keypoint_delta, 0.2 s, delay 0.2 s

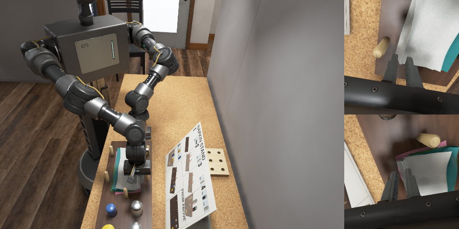R -96 852 534, 0 100 0, -100 0 -7, 15. L -111 852 734, 0 100 0, -100 0 -7, 16. Base. Camera 934, 4 65 76, 100 -6 0

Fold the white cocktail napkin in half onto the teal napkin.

R489468499 L489468499499500500499500500 B500500500
